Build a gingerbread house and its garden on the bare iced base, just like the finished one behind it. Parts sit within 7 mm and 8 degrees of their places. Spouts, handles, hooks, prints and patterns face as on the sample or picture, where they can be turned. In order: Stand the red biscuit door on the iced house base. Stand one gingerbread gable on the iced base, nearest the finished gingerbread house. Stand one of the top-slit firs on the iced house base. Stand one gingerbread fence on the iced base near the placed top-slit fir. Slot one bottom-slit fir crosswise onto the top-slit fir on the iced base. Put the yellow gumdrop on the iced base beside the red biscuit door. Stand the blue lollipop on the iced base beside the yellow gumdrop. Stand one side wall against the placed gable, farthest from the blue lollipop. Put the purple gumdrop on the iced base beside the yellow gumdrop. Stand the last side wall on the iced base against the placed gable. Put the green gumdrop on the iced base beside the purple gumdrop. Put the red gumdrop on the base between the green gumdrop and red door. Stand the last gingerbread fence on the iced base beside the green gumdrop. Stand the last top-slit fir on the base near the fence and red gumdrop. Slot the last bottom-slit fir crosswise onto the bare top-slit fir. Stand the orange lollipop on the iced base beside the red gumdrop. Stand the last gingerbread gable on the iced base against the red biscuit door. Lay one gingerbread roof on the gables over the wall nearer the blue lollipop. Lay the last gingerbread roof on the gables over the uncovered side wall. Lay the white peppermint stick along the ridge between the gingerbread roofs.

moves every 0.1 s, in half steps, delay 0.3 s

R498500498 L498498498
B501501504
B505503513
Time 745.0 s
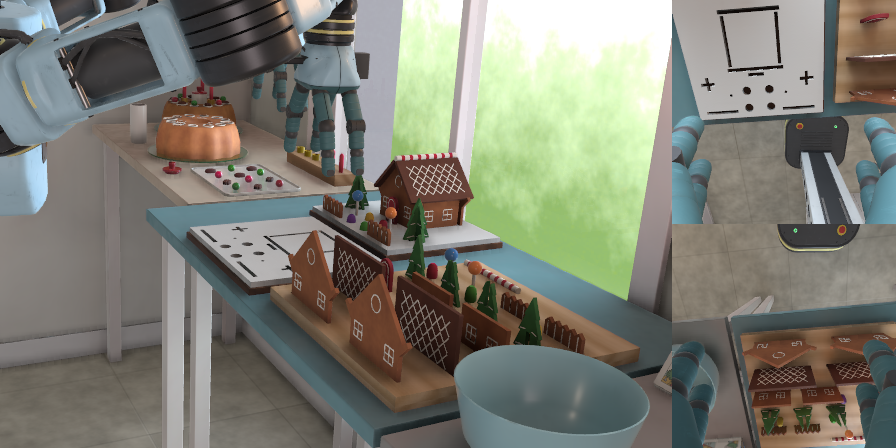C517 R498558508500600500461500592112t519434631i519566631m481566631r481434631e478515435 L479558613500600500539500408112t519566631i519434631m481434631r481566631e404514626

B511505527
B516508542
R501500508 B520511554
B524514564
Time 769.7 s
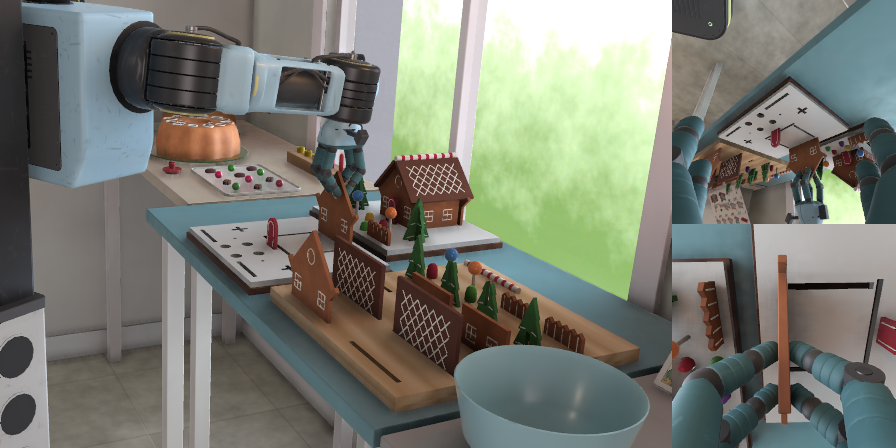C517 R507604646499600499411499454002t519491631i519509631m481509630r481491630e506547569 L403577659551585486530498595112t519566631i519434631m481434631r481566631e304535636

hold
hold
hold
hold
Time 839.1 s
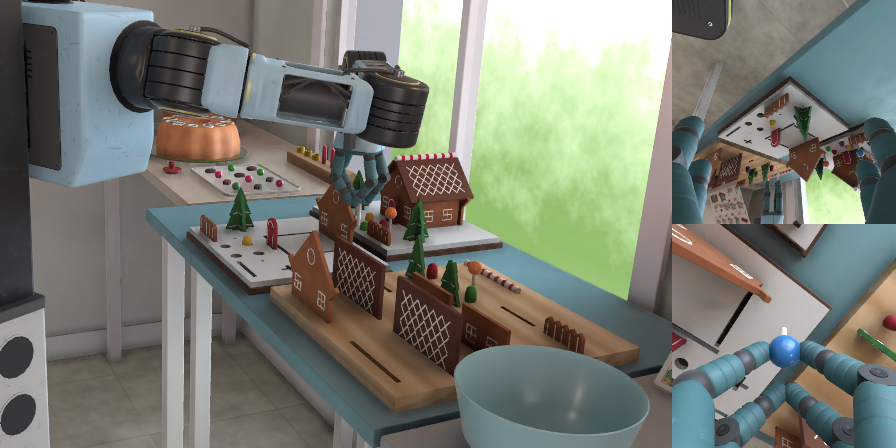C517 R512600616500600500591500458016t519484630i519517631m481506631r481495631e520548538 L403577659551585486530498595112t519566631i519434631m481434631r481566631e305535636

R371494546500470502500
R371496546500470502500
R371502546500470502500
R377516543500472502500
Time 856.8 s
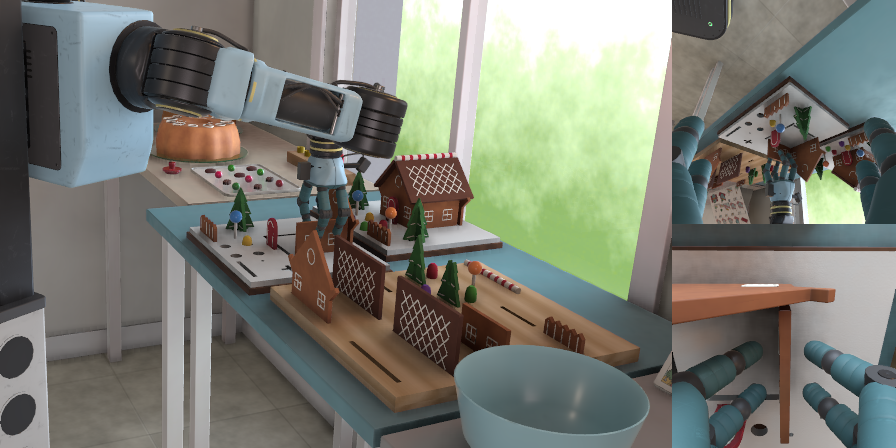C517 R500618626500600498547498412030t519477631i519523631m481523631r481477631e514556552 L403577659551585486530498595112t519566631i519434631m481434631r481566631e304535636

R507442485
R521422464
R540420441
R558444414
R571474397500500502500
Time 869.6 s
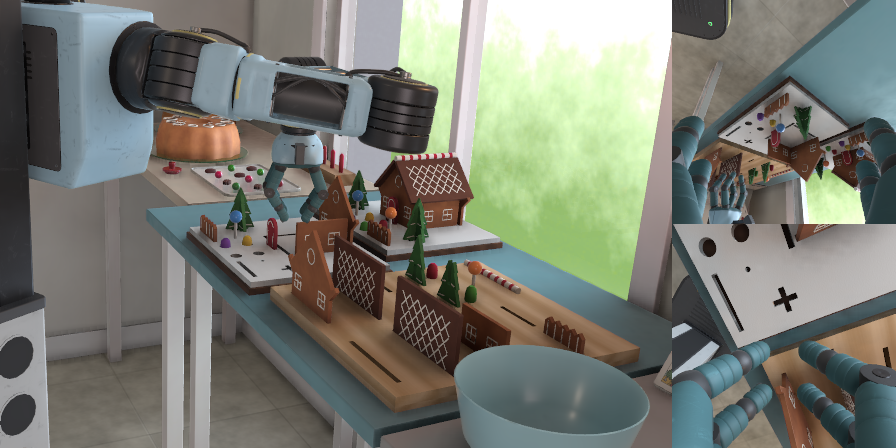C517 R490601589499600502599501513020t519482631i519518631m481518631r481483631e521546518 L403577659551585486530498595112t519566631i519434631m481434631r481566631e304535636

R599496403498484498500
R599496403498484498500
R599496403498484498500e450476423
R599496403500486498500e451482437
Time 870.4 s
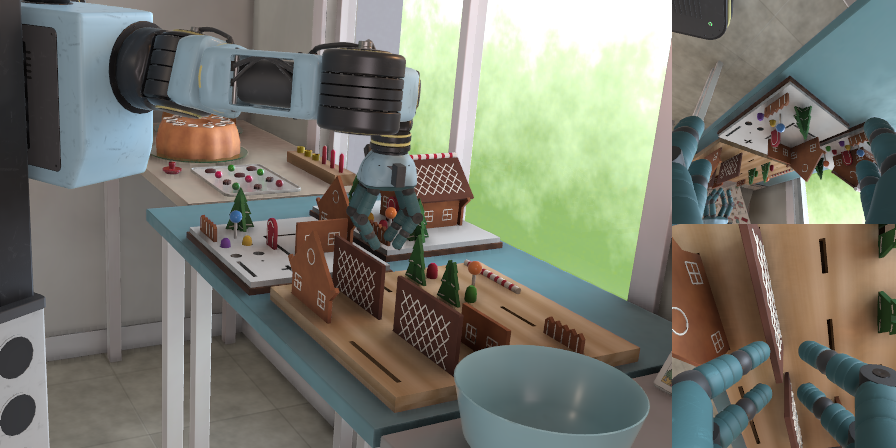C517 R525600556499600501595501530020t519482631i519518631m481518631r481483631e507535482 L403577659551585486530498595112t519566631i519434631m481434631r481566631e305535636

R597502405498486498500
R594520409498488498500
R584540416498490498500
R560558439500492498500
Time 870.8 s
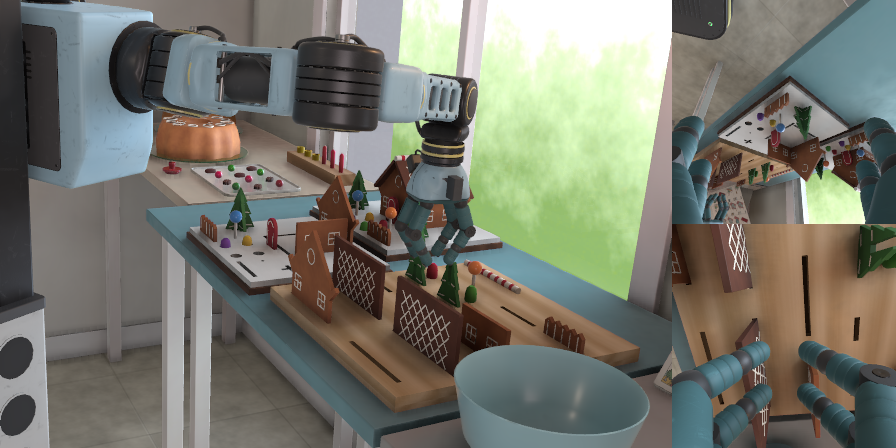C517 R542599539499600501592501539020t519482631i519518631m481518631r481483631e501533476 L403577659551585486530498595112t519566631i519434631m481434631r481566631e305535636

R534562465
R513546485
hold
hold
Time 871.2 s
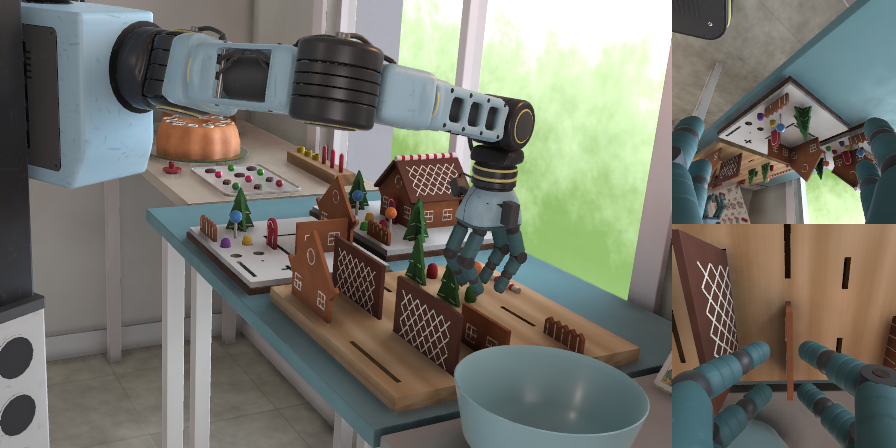C517 R557605525499600500590501544020t519482631i519518631m481518631r481483631e501533476 L403577659551585486530498595112t519566631i519434631m481434631r481566631e305535636

hold
hold
hold
R496500502
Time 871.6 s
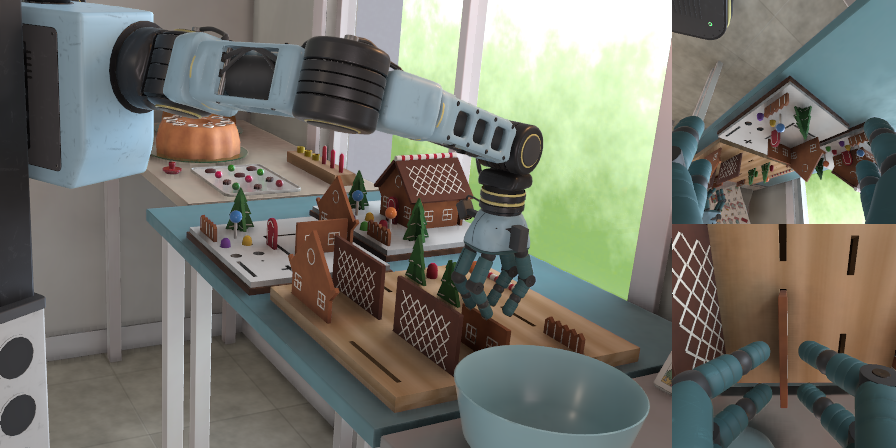C517 R559611523500600500589500545020t519482631i519518631m481518631r481483631e502533477 L403577659551585486530498595112t519566631i519434631m481434631r481566631e305535636

hold
R496498502
hold
hold
hold
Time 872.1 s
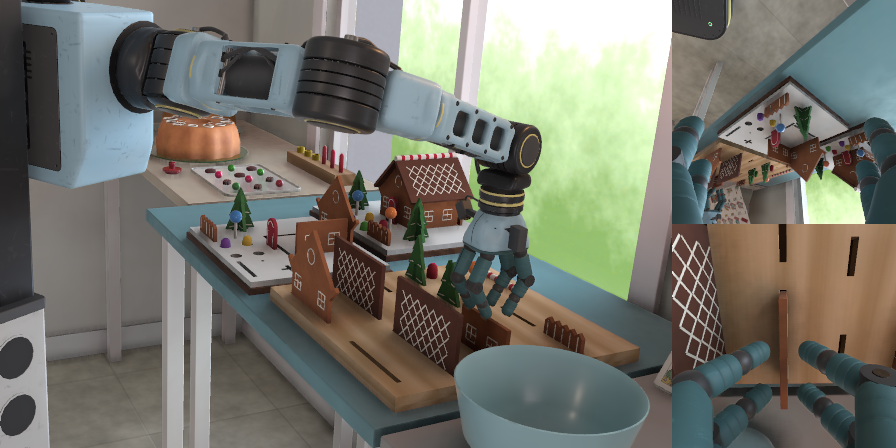C517 R559611524500600500589500545020t519482631i519518631m481518631r481483631e502533477 L403577659551585486530498595112t519566631i519434631m481434631r481566631e305535636

R498518500
R496536502
R496546500
R498540500500500500500
R498524498
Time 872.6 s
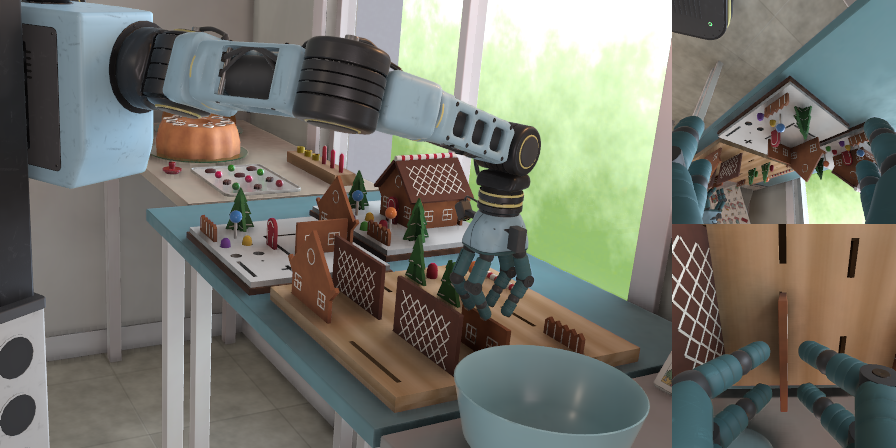C517 R558612524500600500589500545020t519482631i519518631m481518631r481483631e502533477 L403577659551585486530498595112t519566631i519434631m481434631r481566631e305535636

R498510498
hold
hold
Rt500504500i500496500m500495500r500504500
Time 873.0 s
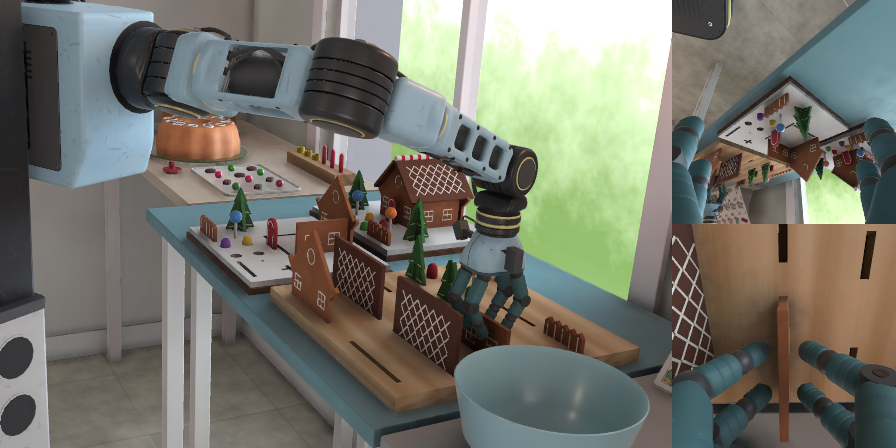C517 R558619524500600500589500545020t519482631i519518631m481518631r481483631e504534479 L403577659551585486530498595112t519566631i519434631m481434631r481566631e305535636

hold
Ri500496500
Rt500504500i500496500m500495500r500504500
Ri500496500m500495500
Rt500504500i500496500m500495500r500504500
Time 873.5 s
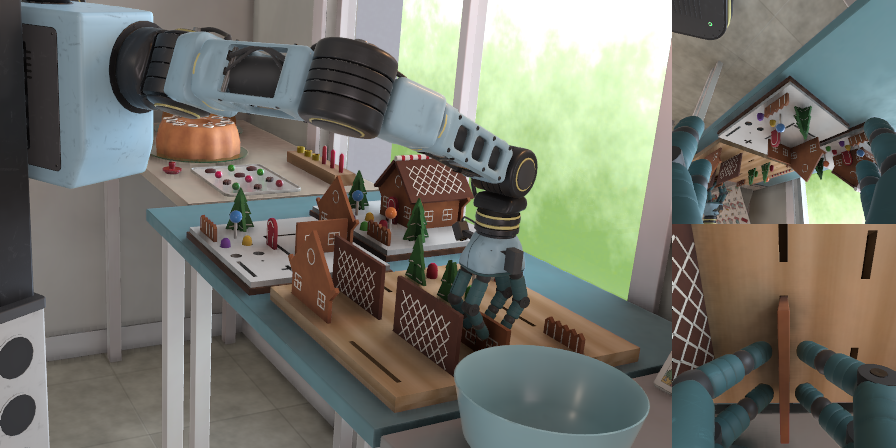C517 R558619524500600500589500545015t519485631i519516631m481515631r481485631e504534479 L403577659551585486530498595112t519566631i519434631m481434631r481566631e305535636

Rt500504500i500496500m500495500r500504500
Ri500496500m500499500
Rt500499500i500496500r500499500
Rt500502499i500496498m500494497r500504498
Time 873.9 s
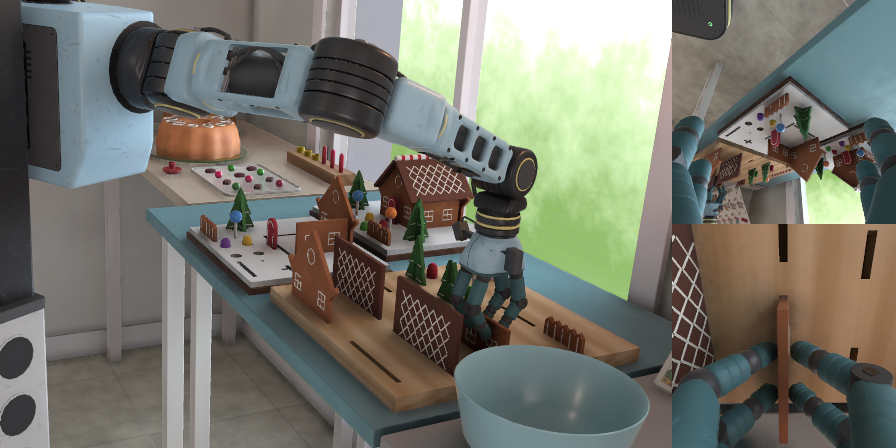C517 R558619524500600500589500545007t519489631i519512631m481510631r481488631e504534479 L403577659551585486530498595112t519566631i519434631m481434631r481566631e305535636

Rt500505497i500492496m500489495r500509496
Rt500509496i500489494m500486493r500513494
R498496500m500487495
R498482500
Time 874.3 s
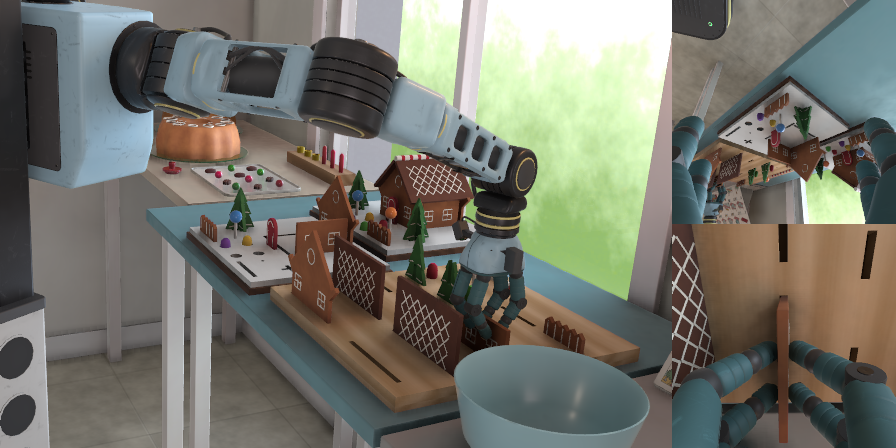C517 R558619524500600500589500545004t519489631i519510631m481510631r481489631e504534479 L403577659551585486530498595112t519566631i519434631m481434631r481566631e305535636

R498462500e491500491
R498434498e485498485
R498408500m500488494e483496483
R494386506e485496485
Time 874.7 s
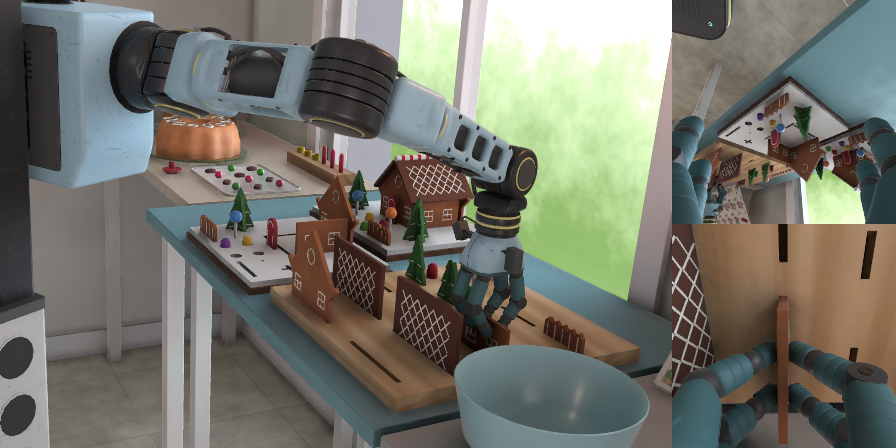C517 R558618524500600500589500545002t519490630i519509630m481508631r481490630e504534479 L403577659551585486530498595112t519566631i519434631m481434631r481566631e305535636

R487374519500502500500
R473382542498510500500
R457400569498522500500
R443432596500532502500
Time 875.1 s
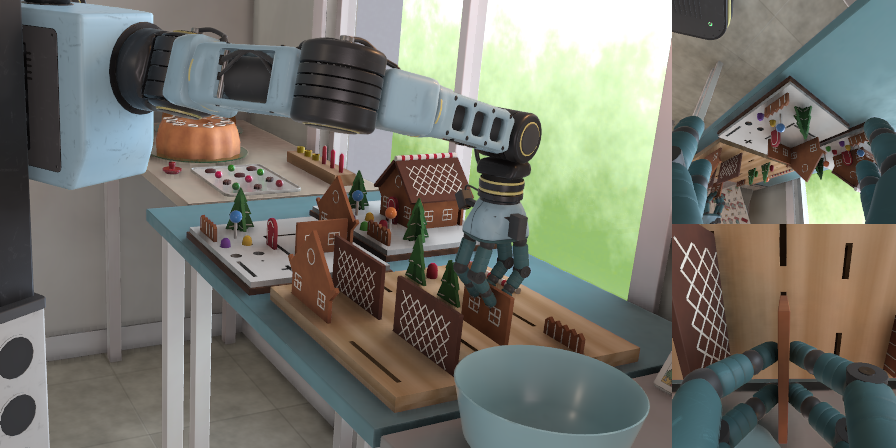C517 R558605524500600500589500545002t519491630i519509630m481508631r481490630e501534476 L403577659551585486530498595112t519566631i519434631m481434631r481566631e305535636

R436460613500540502500
R431480621500544502500
R429488624500546500500
R427490622502546500500
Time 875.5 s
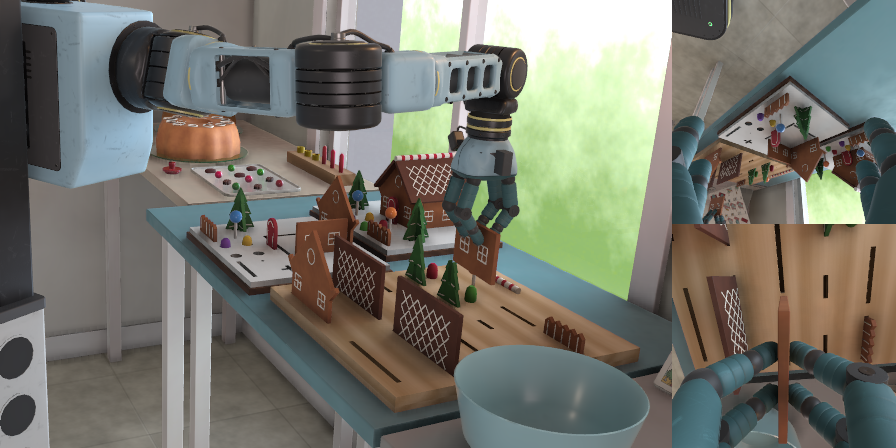C517 R552587534500600500593500536002t519491630i519509630m481508631r481490630e502533477 L403577659551585486530498595112t519566631i519434631m481434631r481566631e305534636

R427492622502546500500
R427492622502546500500
R427492624502546500500
R429492622502546500500
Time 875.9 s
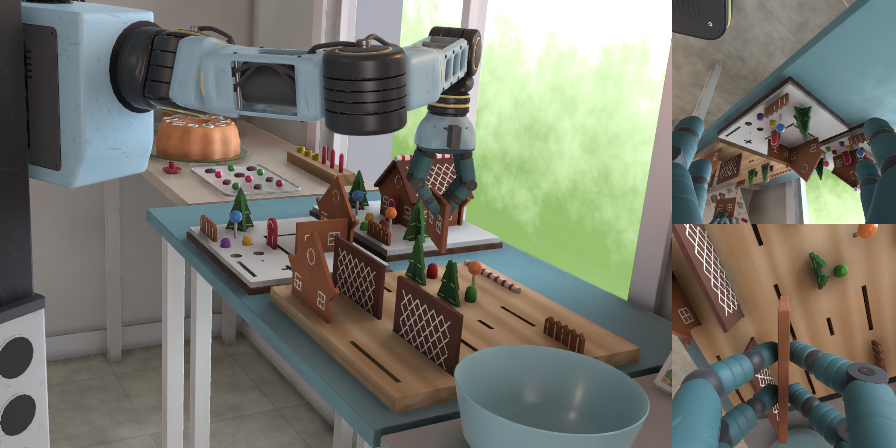C517 R541584555500600499599500510002t519491630i519509630m481508631r481490630e510535486 L403577659551585486530498595112t519566631i519434631m481434631r481566631e305535636

R429492622502546502500e537520616
R429492622502546502500e529512620
R429492622502546500500e519510625
R429492622502546500500
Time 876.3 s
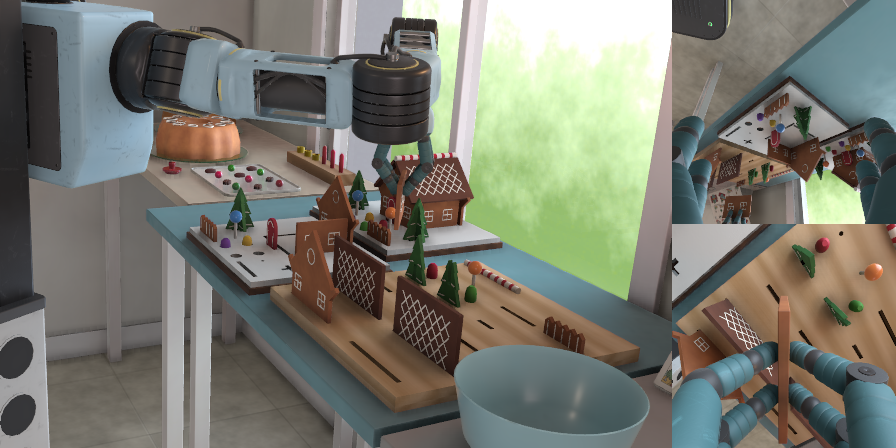C517 R529583577500600499599499483002t519491630i519509630m481508631r481490630e518540502 L403577659551585486530498595112t519566631i519434631m481434631r481566631e305535636

R429490622502546500500
R428492620502544500500
R428492620502544500500
R428492620502546500500
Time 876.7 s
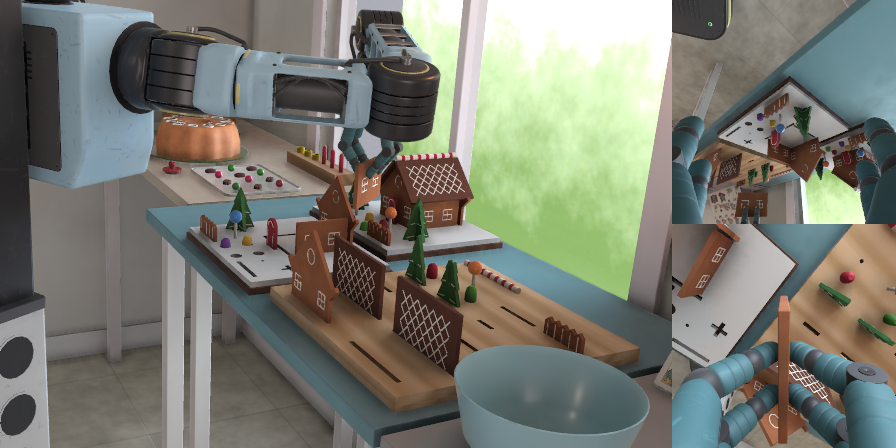C517 R517582598500600500590500457002t519491630i519509630m481508631r481490630e522542523 L403577659551585486530498595112t519566631i519434631m481434631r481566631e305535636

R428492620502546500500
R431494621502546500500
R430498619502546500500
R434518615502544498500
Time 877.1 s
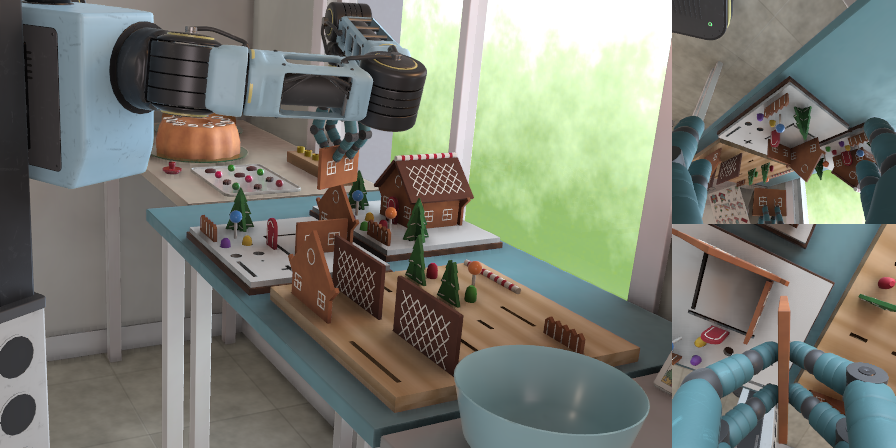C517 R505580619499600499576500435002t519491630i519509630m481508631r481490630e519543546 L403577659551585486530498595112t519566631i519434631m481434631r481566631e305535636

R439542603502538498500
R456580577502524498500
R472610550504512500500
R490630523
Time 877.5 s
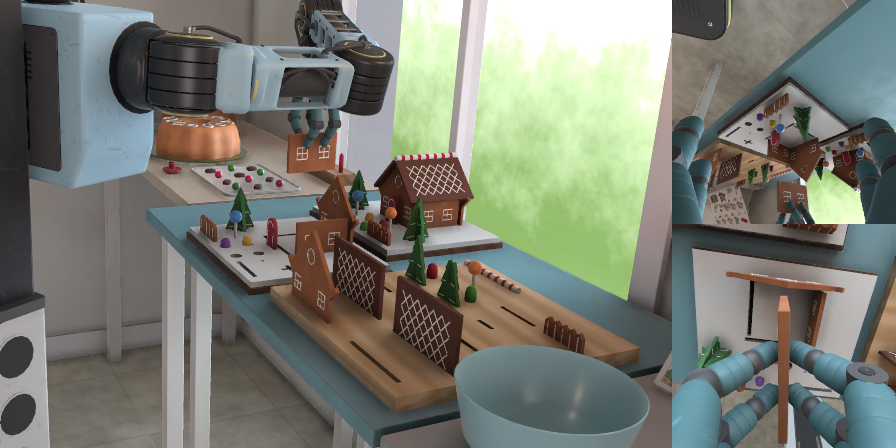C517 R492580640499600499555499417002t519491630i519509630m481508631r481490630e508541567 L403577659551585486530498595112t519566631i519434631m481434631r481566631e304535636

R500632506
R504614496
R504586496
R502550496
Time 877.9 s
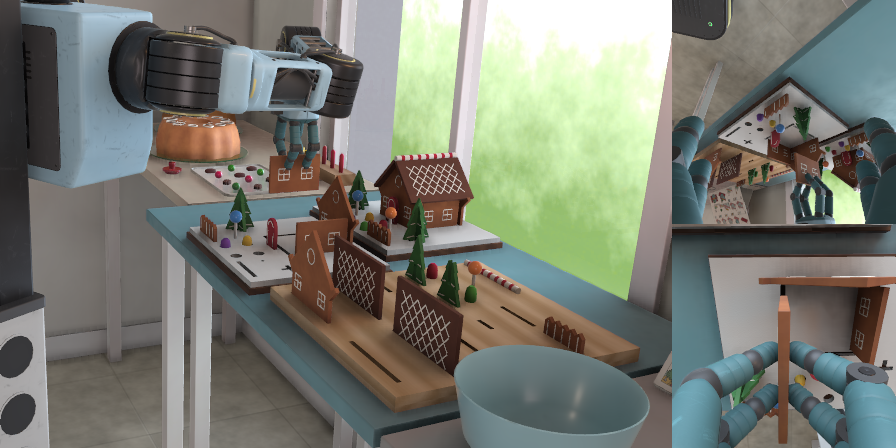C517 R486596651500600499546499411002t519491630i519509630m481508631r481490630e499547576 L403577659551585486530498595112t519566631i519434631m481434631r481566631e304535636

R502522496
hold
hold
hold
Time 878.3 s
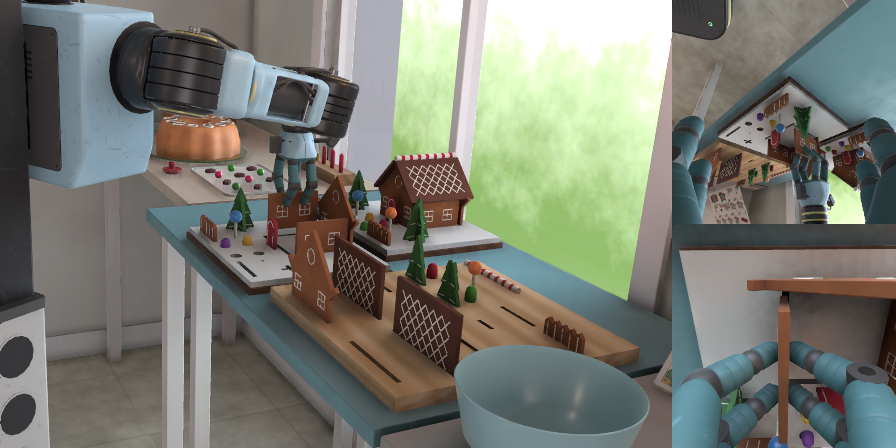C517 R486613652500600500546500411002t519491630i519509630m481508631r481490630e498554576 L403577659551585486530498595112t519566631i519434631m481434631r481566631e304535636

hold
hold
R502498496
R504498494
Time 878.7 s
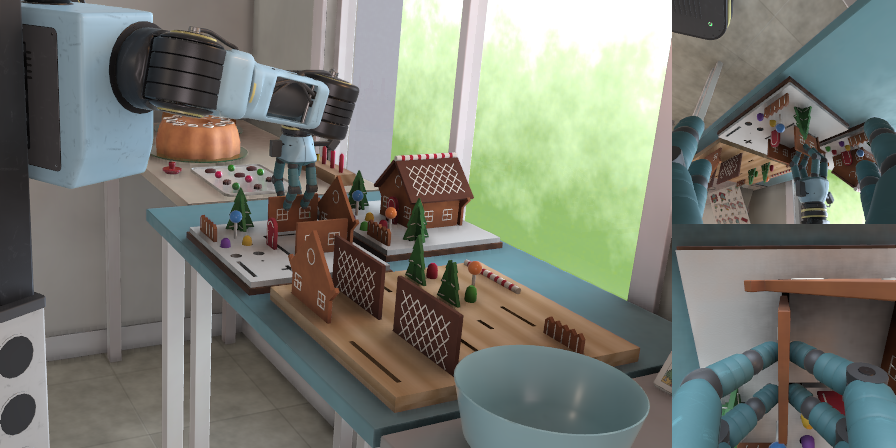C517 R486614652500600500546500411002t519491630i519509630m481508631r481490630e498554575 L403577659551585486530498595112t519566631i519434631m481434631r481566631e304535636

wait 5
R502500498498498500500
R504502498
hold
R504504498500498500500
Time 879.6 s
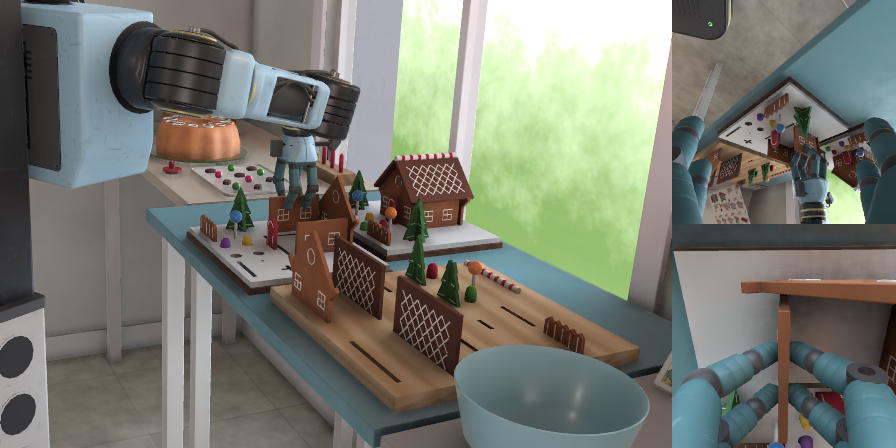C517 R486614651500600500546500411002t519491630i519509630m481508631r481490630e498554575 L403577659551585486530498595112t519566631i519434631m481434631r481566631e304535636

R502506498
R502508498
R500508498
R500508498
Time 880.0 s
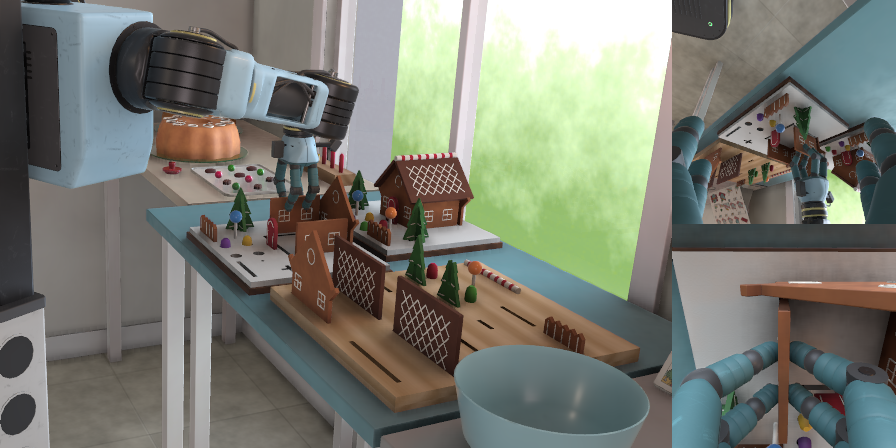C517 R487614651500600499547499412002t519491630i519509630m481508631r481490630e498554576 L403577659551585486530498595112t519566631i519434631m481434631r481566631e304535636

R500510496
R500510496
R502510496
R502506498
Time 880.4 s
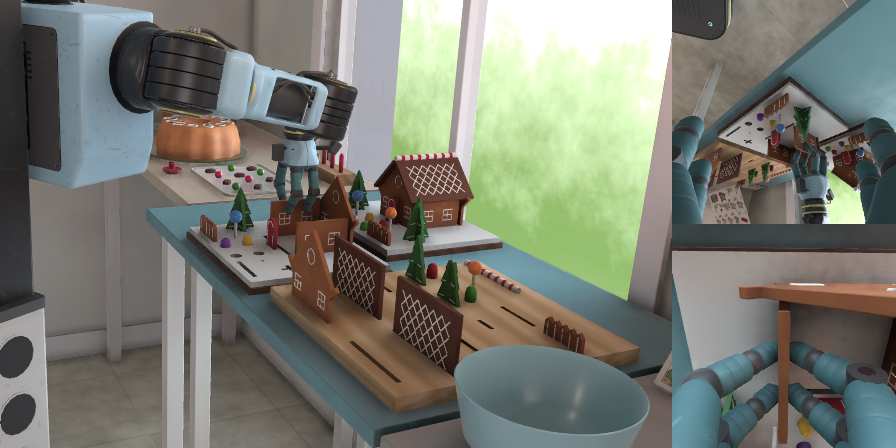C517 R487616651500600499547499412002t519491630i519509630m481508631r481490630e497555576 L403577659551585486530498595112t519566631i519434631m481434631r481566631e304535636

hold
hold
hold
Rt500503499i500495498m500494498r500507498
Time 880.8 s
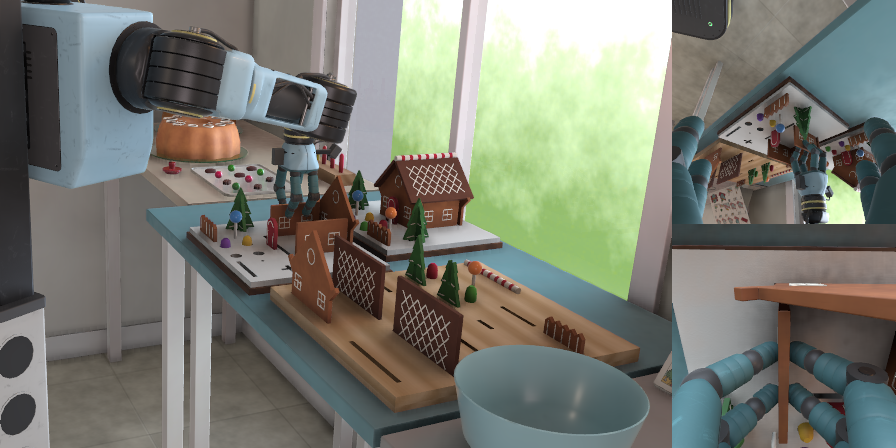C517 R487618651500600499547499412002t519491630i519509630m481508631r481490630e497556576 L403577659551585486530498595112t519566631i519434631m481434631r481566631e304535636

Rt500499500i500500501m500499500r500501500
Rt500498500i500502500m500502500r500498500
R500500496t500496500i500504500m500504500r500496500
Rt500489500i500511499m500513499r500489499
Rt500488501i500512500m500514500r500488500
Rt500491501m500511500r500491501
Rm500505500
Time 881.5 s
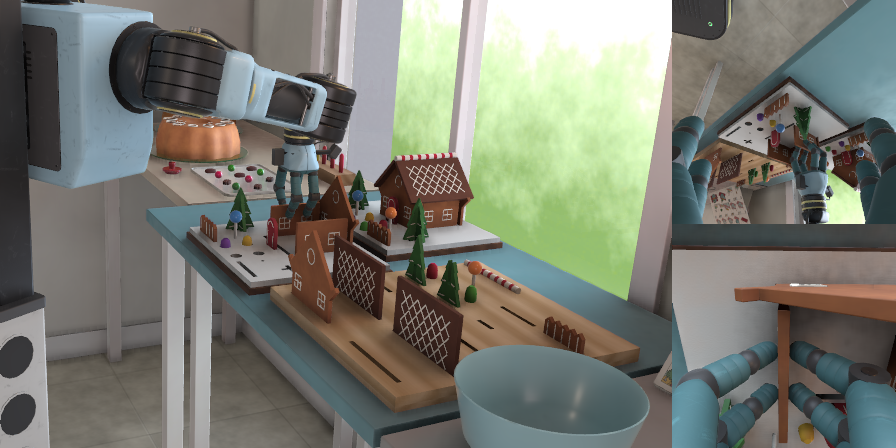C517 R487618651500600499547499412008t519488630i519512631m481511631r481487631e497556576 L403577659551585486530498595112t519566631i519434631m481434631r481566631e304535636

hold
hold
R500484498
R500462498
R504428496
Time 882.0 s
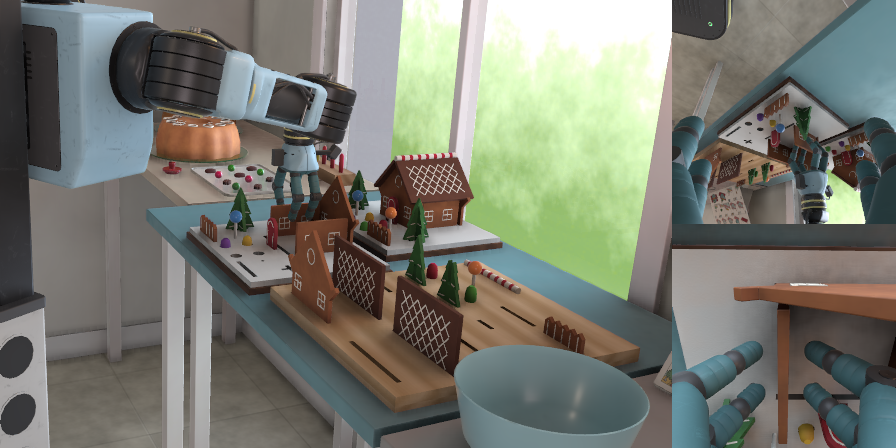C517 R487618651500600499547499412029t519477631i519523631m481523631r481477631e497556576 L403577659551585486530498595112t519566631i519434631m481434631r481566631e304535636

R507400489
R520388476
R541392457500504502500
R564416437498508502500
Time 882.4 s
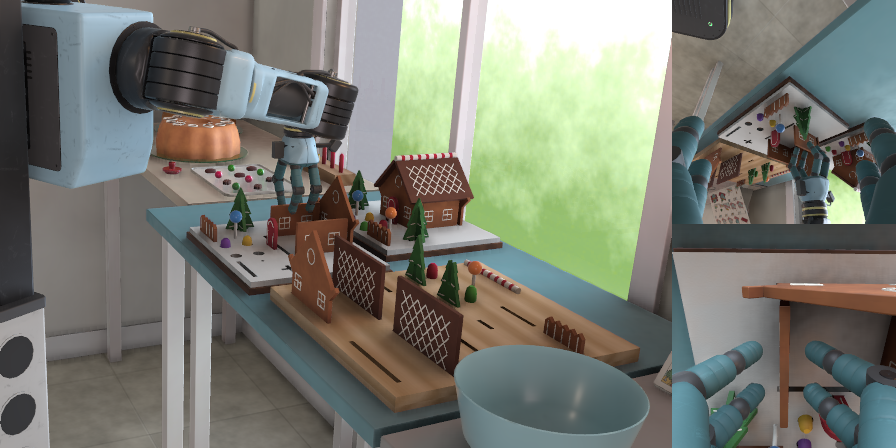C517 R487613651500600499547500412030t519477631i519523631m481523631r481477632e498554576 L403577659551585486530498595112t519566631i519434631m481434631r481566631e304535636

R582446420498512502500
R594474409498512500500
R597490405498512500500
R597498403500514500500
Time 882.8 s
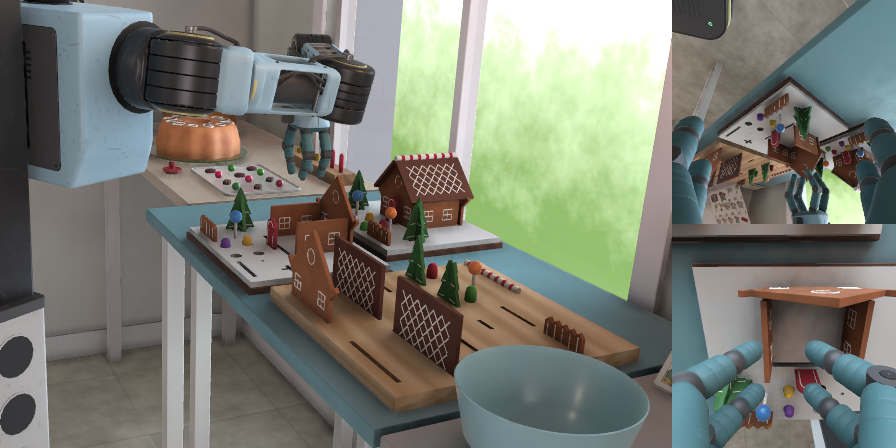C517 R493595646500600500546500411030t519477631i519523631m481523631r481477632e505547570 L403577659551585486530498595112t519566631i519434631m481434631r481566631e304535636

R599500403500514500500
R597502403498514500500
R597500405498514500500
R595500405498514500500
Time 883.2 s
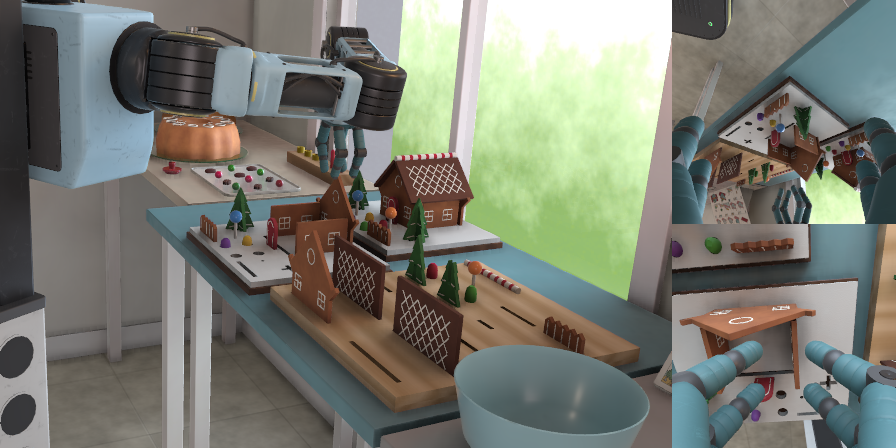C517 R509591631499600500539500408030t519477631i519523631m481523631r481477632e515546555 L403577659551585486530498595112t519566631i519434631m481434631r481566631e304535636

R597500405500514500500
R595500405500514498500
R595498405500514498500
R595498405498512498500
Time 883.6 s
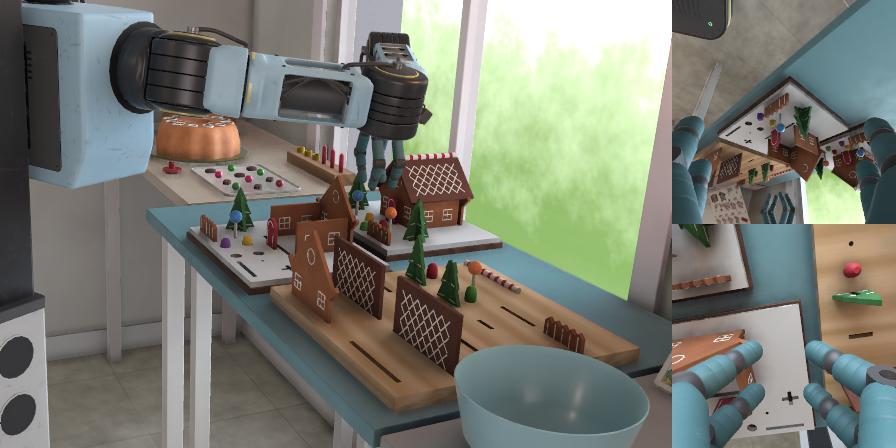C517 R525592615499600500531500405030t519477631i519523631m481523631r481477632e520546539 L403577659551585486530498595112t519566631i519434631m481434631r481566631e304535636

R595498405498512500500
R595502407498512500500
R593508407500514500500
R588528413500514498500
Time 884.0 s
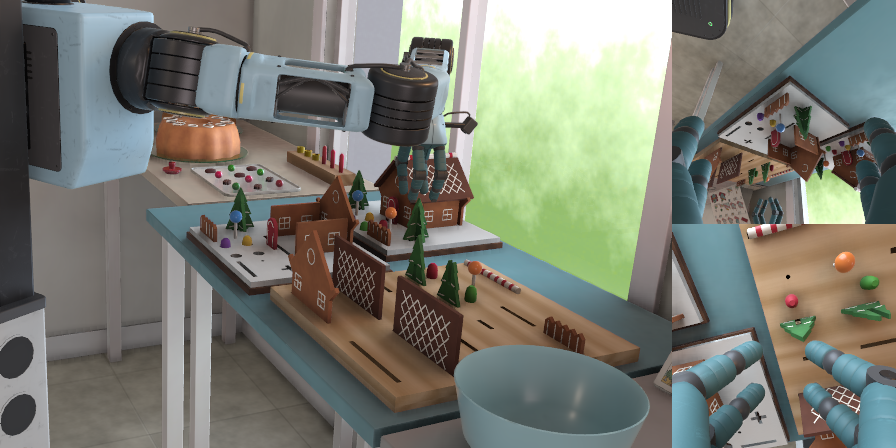C517 R542592599500600500523500403030t519477631i519523631m481523631r481477632e522545525 L403577659551585486530498595112t519566631i519434631m481434631r481566631e304535636

R577556422500510498500
R558586442500506498500
R535608463
R517610483
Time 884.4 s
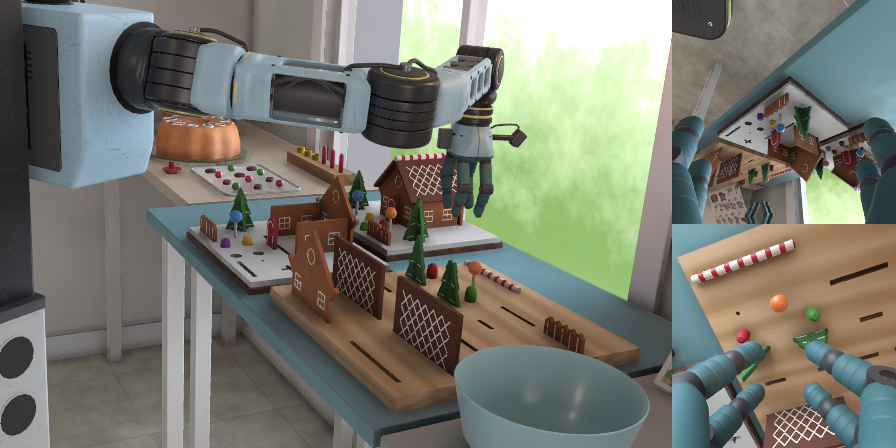C517 R559593583499600500516500401030t519477631i519523631m481523631r481477632e521544516 L403577659551585486530498595112t519566631i519434631m481434631r481566631e304535636

R504598494
R498568498500500498500
R496536498
hold
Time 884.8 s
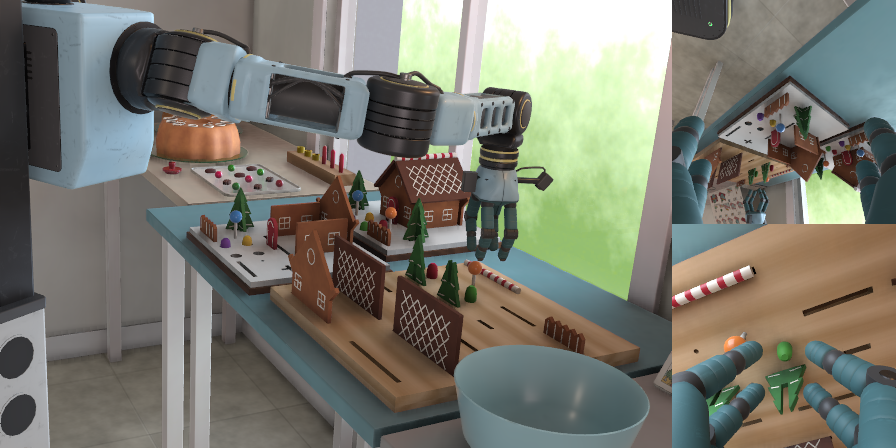C517 R567610575499600500513500401030t519477631i519523631m481523631r481477632e521547514 L403577659551585486530498595112t519566631i519434631m481434631r481566631e305535636

hold
R498500500
hold
hold
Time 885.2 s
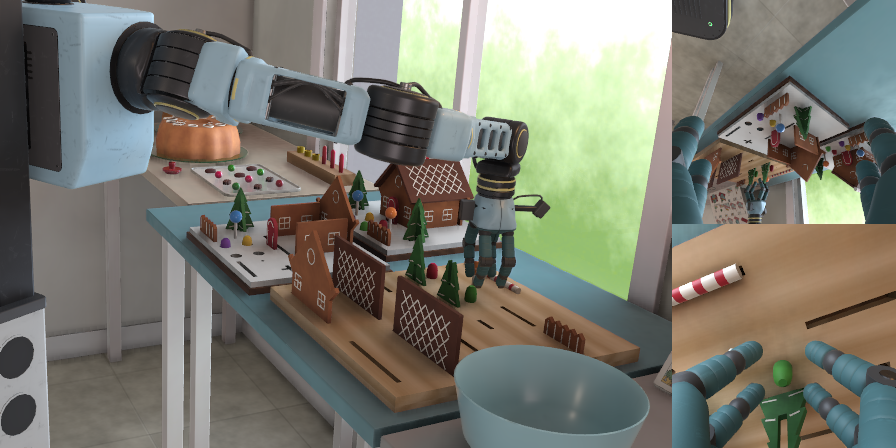C517 R567619575500600500513500401030t519477631i519523631m481523631r481477632e521550515 L403577659551585486530498595112t519566631i519434631m481434631r481566631e305535636

R498512500
R498524500
R498532500
R498528500
R498516498
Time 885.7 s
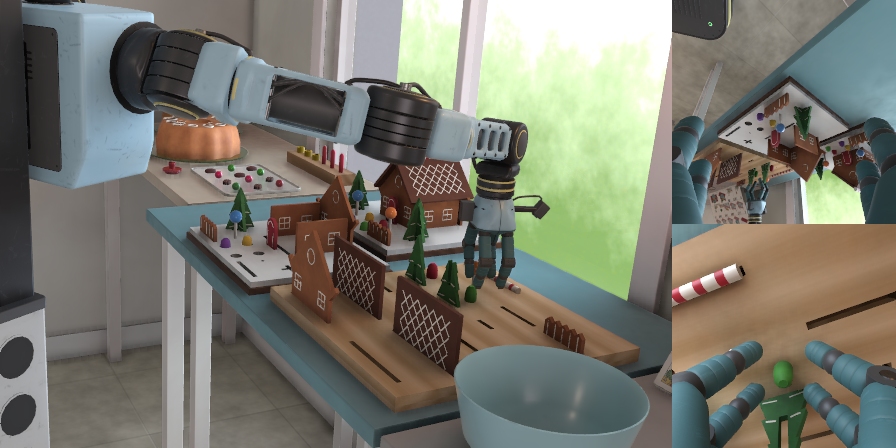C517 R567619575500600500513500401030t519477631i519523631m481523631r481477632e521550516 L403577659551585486530498595112t519566631i519434631m481434631r481566631e305535636

hold
R498500498
hold
hold
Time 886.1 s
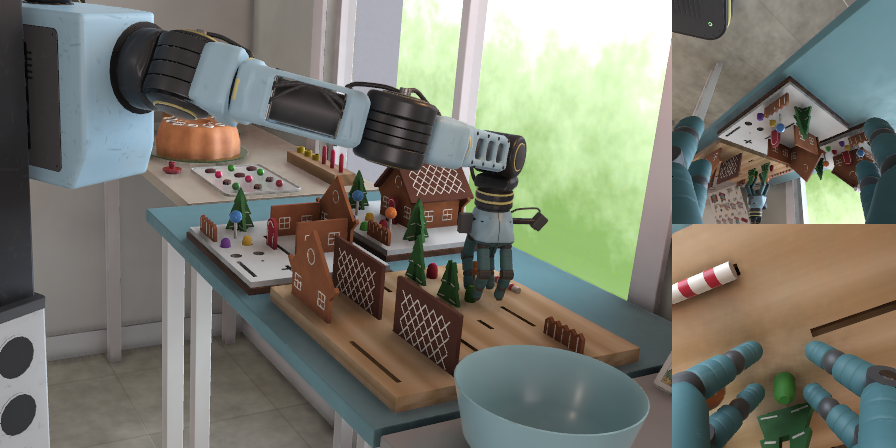C517 R567624575500600500513500401030t519477631i519523631m481523631r481477632e520552517 L403577659551585486530498595112t519566631i519434631m481434631r481566631e305535636

hold
hold
R496498500
hold
R496498500
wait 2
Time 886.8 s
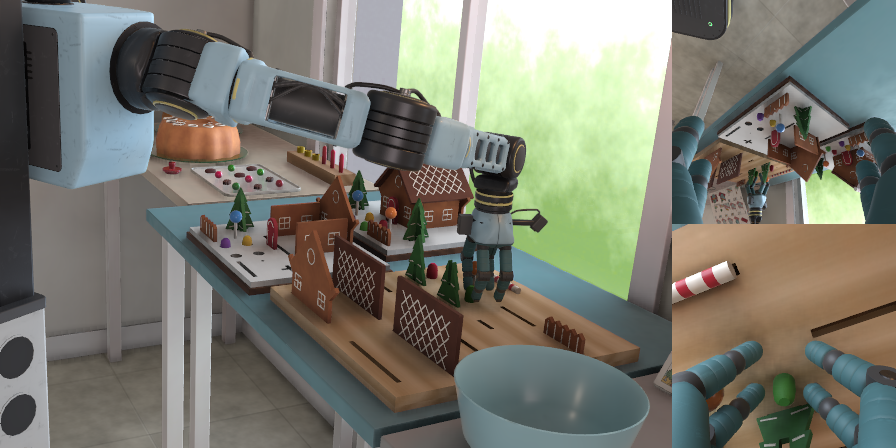C517 R567625575500600500513500401030t519477631i519523631m481523631r481477632e520552517 L403577659551585486530498595112t519566631i519434631m481434631r481566631e305535636

Rt500505500i500496500m500495500r500506499
hold
Rt500506500m500495500r500506500
Rt500506500i500496500m500495500r500505500
Rt500505500i500496500m500495500r500505500
